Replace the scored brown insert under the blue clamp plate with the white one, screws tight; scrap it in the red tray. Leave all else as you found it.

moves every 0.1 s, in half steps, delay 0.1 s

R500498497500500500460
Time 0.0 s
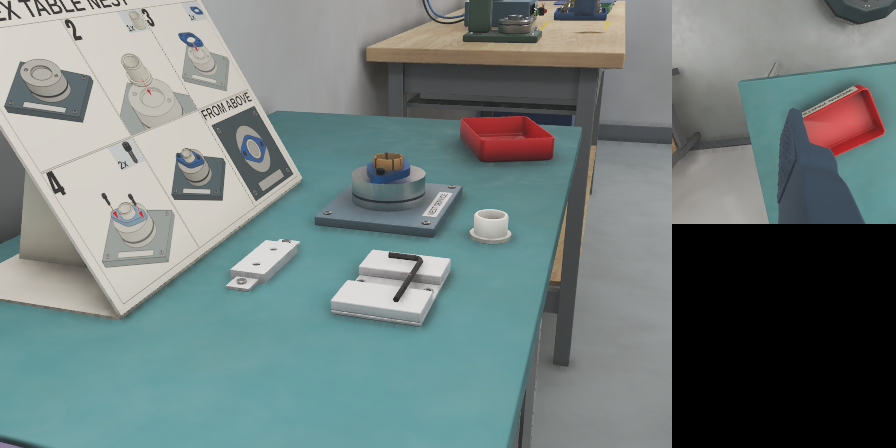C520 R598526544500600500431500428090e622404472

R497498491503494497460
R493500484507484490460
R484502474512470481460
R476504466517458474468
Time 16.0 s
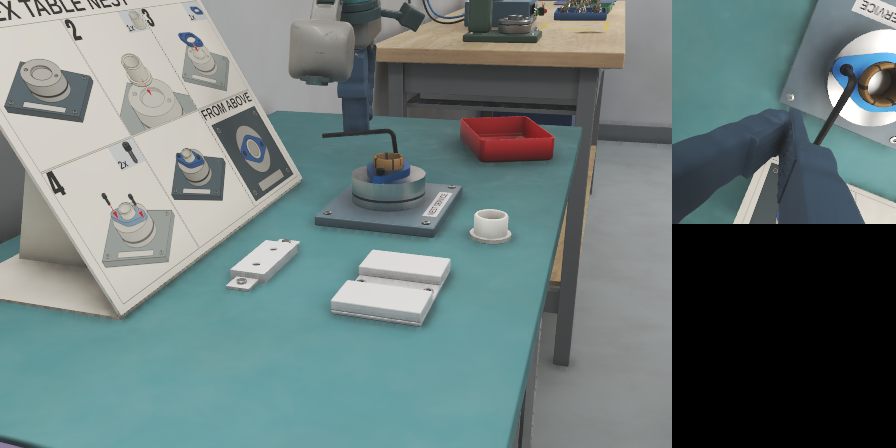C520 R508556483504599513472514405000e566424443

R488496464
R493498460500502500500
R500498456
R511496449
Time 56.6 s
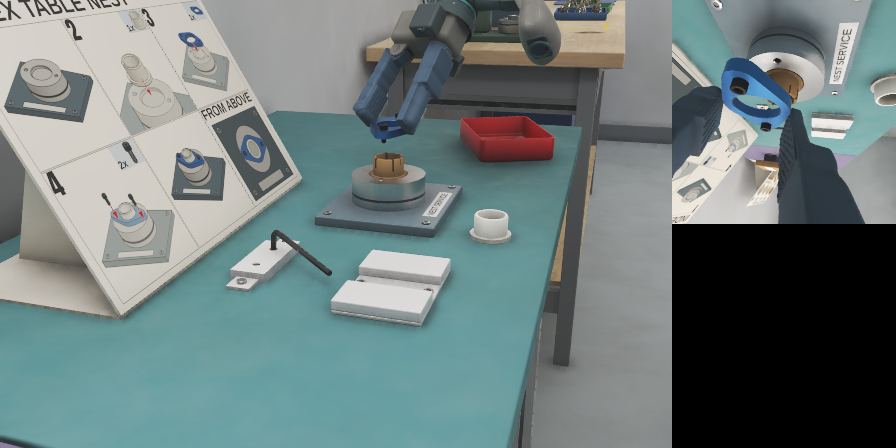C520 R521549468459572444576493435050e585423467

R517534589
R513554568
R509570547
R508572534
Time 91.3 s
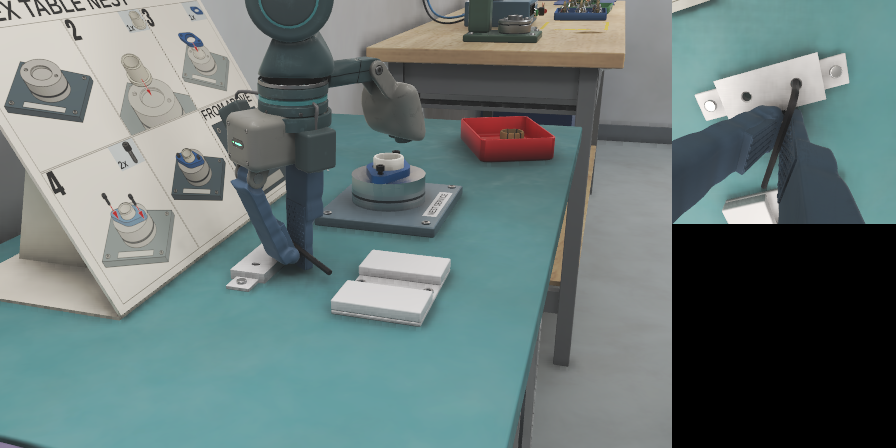C520 R492573419497600504579500561003e553433412

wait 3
R503488500
R504478501
R507462508
R512450517
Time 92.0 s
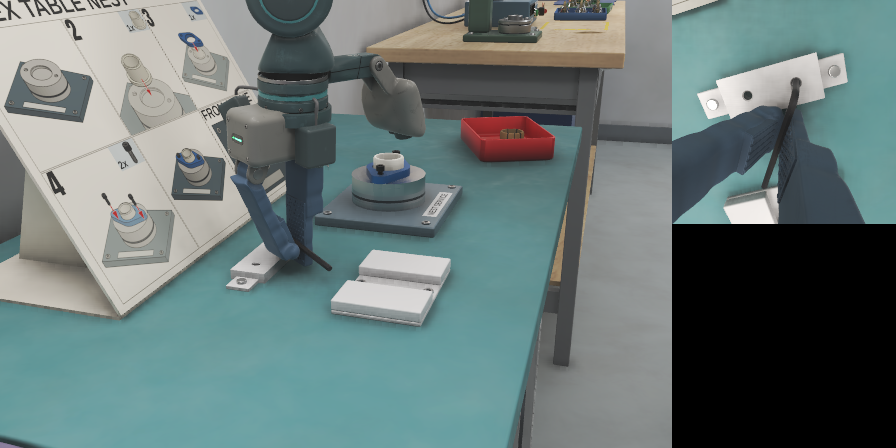C520 R492572419496600504579500561003e553432412

R522438530496508499500
R539434541492518497500
R557440551487530498500
R573450556483540496500
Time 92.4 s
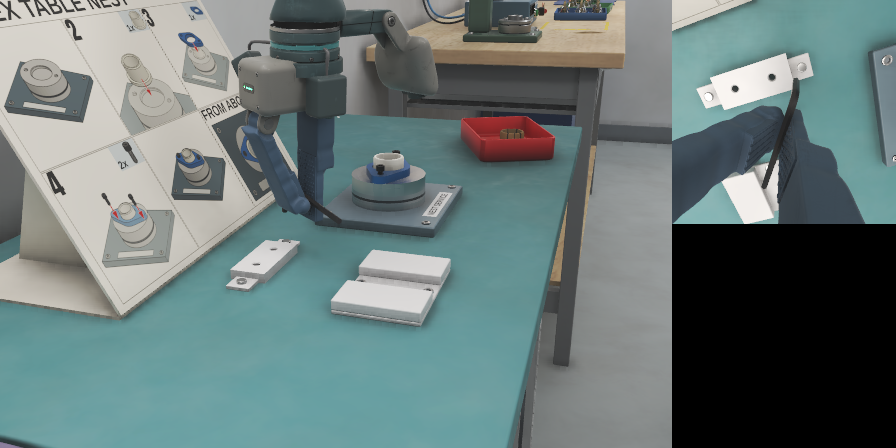C520 R496561425497600502582501557003e559423416

R581460559480544495500
R576468557481542493500
R564482550485534494500
R547496543491522497500
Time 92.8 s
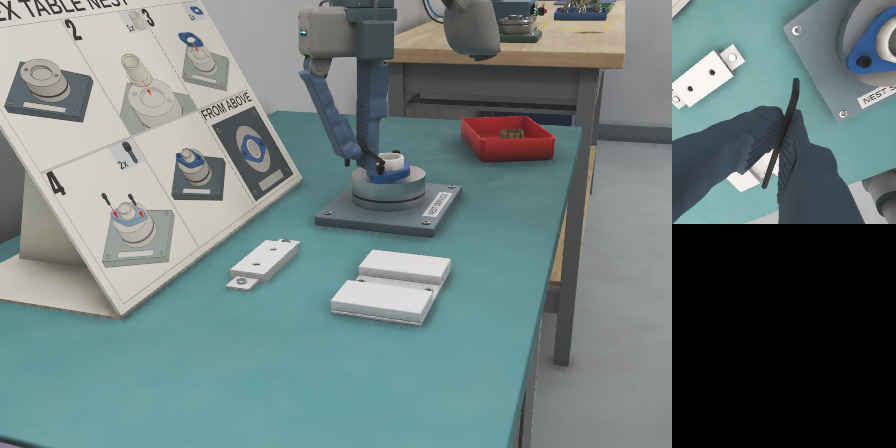C520 R510552437498599490595505530003e568413426

R528508533494510498500
R515510524498504500500
R508506512
hold
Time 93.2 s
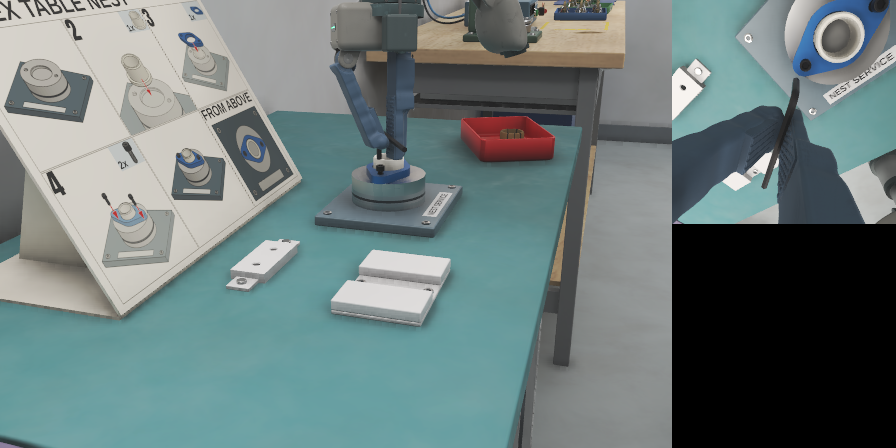C520 R516553444499599485598504520003e570413433

hold
hold
hold
R502502509500498500500
R503506515500496500500
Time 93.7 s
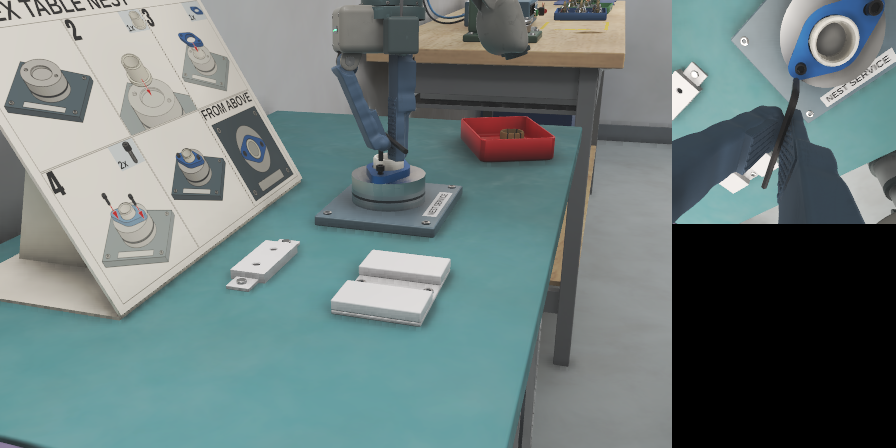C520 R517554444499599486598504520003e570413433

R503506513
R503504505500498500500
R504502499
R502504499
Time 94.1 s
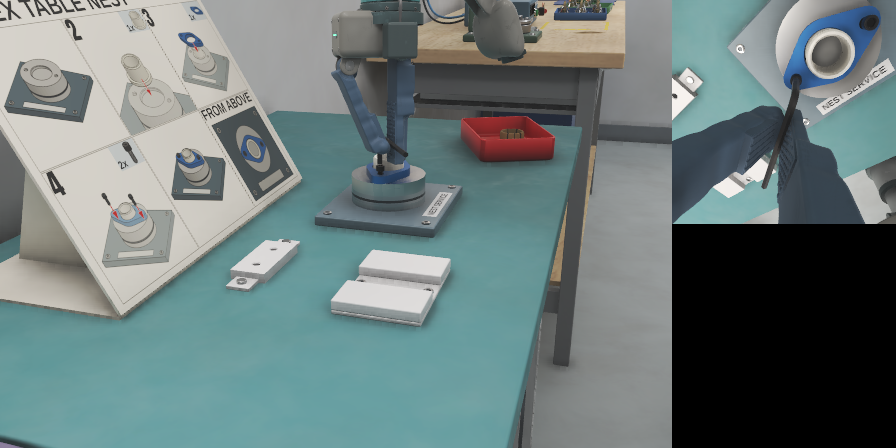C520 R517555447499599485598504522003e570414435

R502504499500502500500
R502504499500504500500
R500504500500508500500
R498504500500516500500
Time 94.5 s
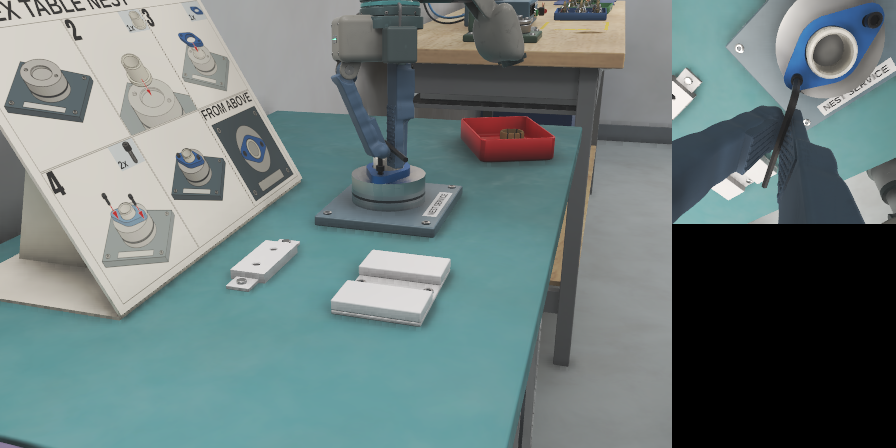C520 R517556446499599486598504521003e569415434

R494502499500530500500
R490500500500546502500
R482500502500568502500
R478500505500586500500
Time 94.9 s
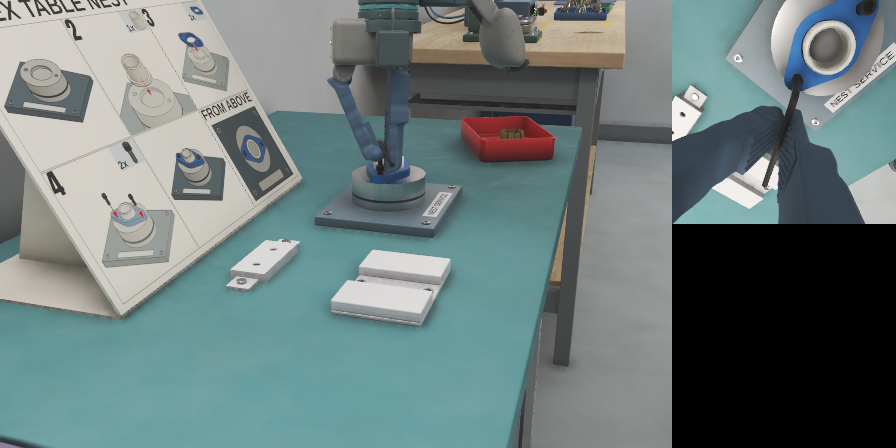C520 R515557446496599486600504501003e569415434

R475500511498596500500
R477498515498598501500
R481498520498598501500
R484498523500598500500
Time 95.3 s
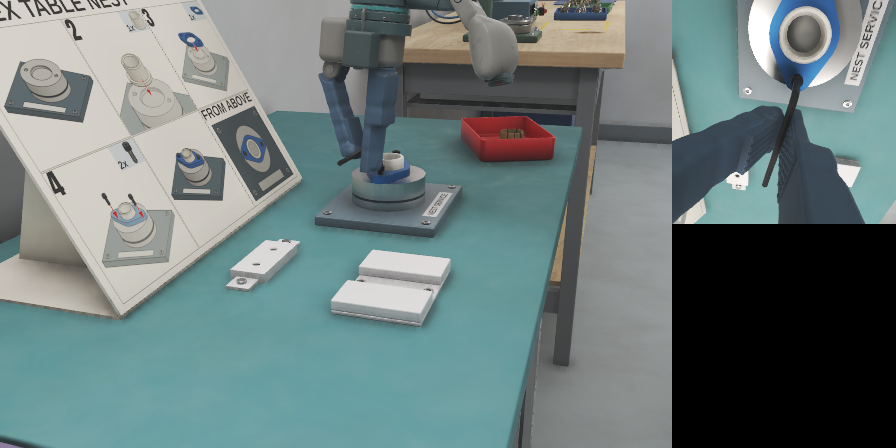C520 R509557447489599491581504442003e569415433

R490500527501598501500
R495500528502598501500
R500500529500598500500
R504500530500598500500
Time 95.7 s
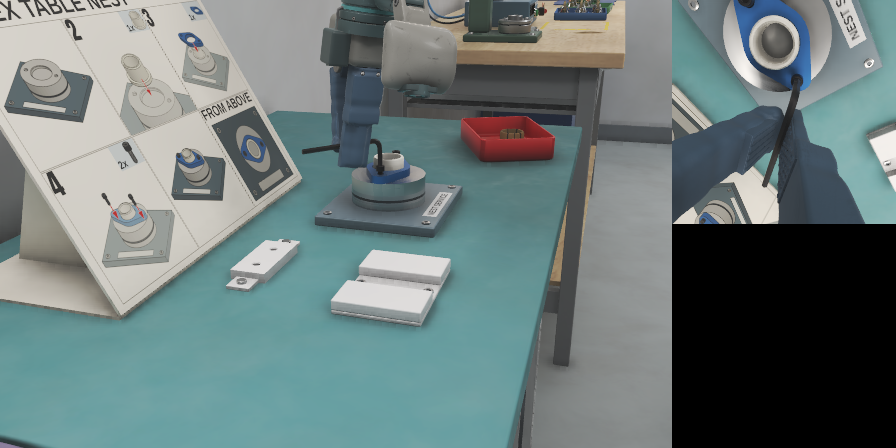C520 R506557452486599500526504404003e568416433

R509500529502598502500
R514500527502596502500
R516500523500582500500
R515500515500560500500
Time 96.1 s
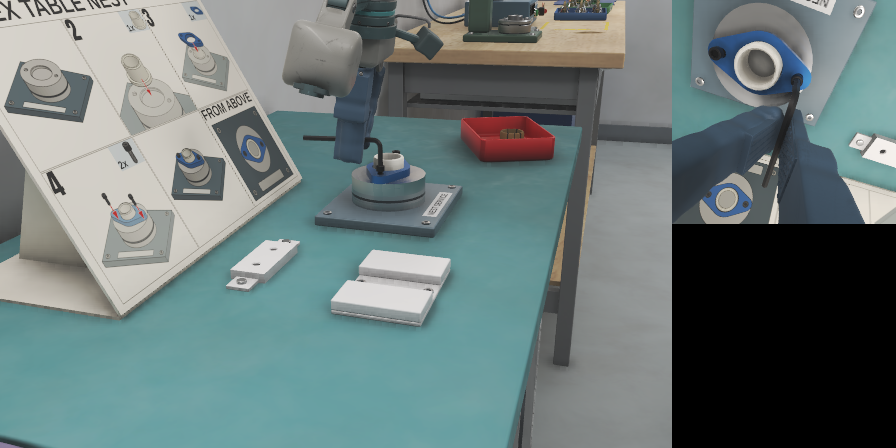C520 R506557458489599510460504409003e567416432

R509500504500518500500
R502500493501486502500
R501500492500476500500
R503502493500484500500
